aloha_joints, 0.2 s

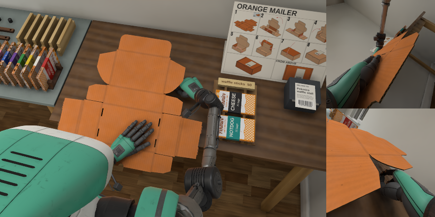R joints 48 18 -21 47 84 -46 -70, 690 -165 757, 30 31 -90, 64 64 43, 0, tips 33 78 94, 28 110 122, 6 41 64, -10 37 59, -22 37 54. L joints -4 9 -31 92 -14 7 1, 459 -36 701, 70 -29 -65, -45 53 -72, 30, tips 55 -104 75, 27 -144 96, 4 -154 102, -18 -145 97, -40 -123 85. Torso joints 231. Base. Camera -77 -252 1890, 51 11 -85, 20 -98 -1
[-0.065, 0.151, -0.537, 1.605, -0.239, 0.131, 0.009, 0.31, 0.055, -0.104, 0.075, 0.027, -0.144, 0.096, 0.004, -0.154, 0.102, -0.018, -0.145, 0.097, -0.040, -0.123, 0.085, 0.841, 0.314, -0.360, 0.828, 1.464, -0.804, -1.222, 0.00, 0.033, 0.078, 0.094, 0.028, 0.110, 0.122, 0.006, 0.041, 0.064, -0.010, 0.037, 0.059, -0.022, 0.037, 0.054, 0.231, 0.000, 0.000, 0.000]

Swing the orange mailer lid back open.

[-0.063, 0.149, -0.535, 1.602, -0.240, 0.128, 0.007, 0.31, 0.056, -0.104, 0.074, 0.027, -0.144, 0.097, 0.004, -0.153, 0.102, -0.018, -0.145, 0.097, -0.040, -0.123, 0.085, 0.816, 0.273, -0.343, 0.834, 1.481, -0.765, -1.266, 0.00, 0.033, 0.078, 0.095, 0.028, 0.110, 0.122, 0.006, 0.041, 0.064, -0.010, 0.037, 0.059, -0.022, 0.037, 0.054, 0.230, 0.000, 0.000, 0.000]
